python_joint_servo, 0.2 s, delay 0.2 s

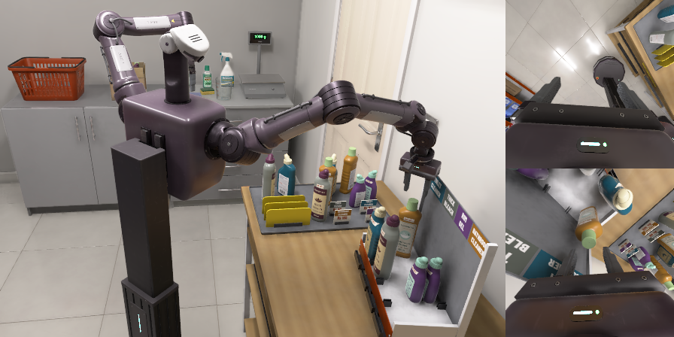R joints -26 129 -8 71 -47 43 102, 490 -626 311, 21 -1 -98, 4 100 -1, 49. L joints -5 145 18 100 -84 55 115, 414 357 477, 0 0 -100, 0 -100 0, 110. Torso joints 924. Base. Camera -762 -888 959, 72 53 -45, 61 -80 3
right.servo_j([-0.450, 2.244, -0.134, 1.237, -0.822, 0.749, 1.783])
right.gripper.move(0.049)
left.servo_j([-0.092, 2.525, 0.314, 1.752, -1.468, 0.954, 2.015])
left.gripper.move(0.110)
torso.move(0.924)
base.move(0.000, 0.000, 0.000)

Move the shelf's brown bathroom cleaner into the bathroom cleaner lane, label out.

right.servo_j([-0.507, 2.188, -0.108, 1.252, -0.778, 0.680, 1.797])
